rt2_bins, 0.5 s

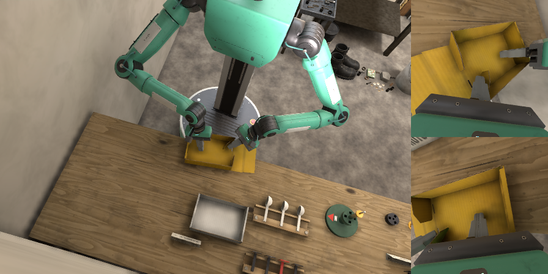R 497 10 836, 24 30 -92, 22 -94 -25, 0. L 437 132 852, 36 -53 -76, -39 -83 40, 0. Base. Camera 1045 135 2097, -43 -9 -90, -39 92 9

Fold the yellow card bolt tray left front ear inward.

0 128 128 128 128 128 128 243 129 130 138 127 140 144 254 128 128 128
